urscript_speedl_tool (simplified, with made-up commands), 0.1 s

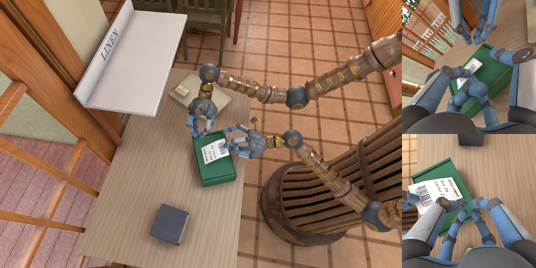R -38 920 501, -17 81 -56, -51 42 75, 17, tips 0 -19 179, 19 0 179, 0 18 179, -18 0 179. L 87 926 434, -94 35 7, 3 -9 100, 31, tips 0 77 179, 7 0 173, 0 26 113, -9 0 174. Base. Camera 1079, -3 88 48, 100 3 0

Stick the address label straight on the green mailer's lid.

right: speedl(in_tool([0.009, -0.103, 0.093, 0.19, -0.19, -0.36]), a=5)
right: rq_move(232)
right: set_thumb([0.000, 0.000, 0.000])
right: set_index([0.000, 0.000, 0.000])
right: set_middle([0.000, 0.000, 0.000])
right: set_ring([0.000, 0.000, 0.000])
left: speedl(in_tool([-0.055, -0.008, 0.032, -0.05, -0.30, -0.07]), a=5)
left: rq_move(213)
left: set_thumb([0.000, 0.000, 0.000])
left: set_index([0.000, 0.000, 0.000])
left: set_middle([0.000, 0.000, 0.000])
left: set_ring([0.000, 0.000, 0.000])
set_base([0.000, 0.000, 0.00])
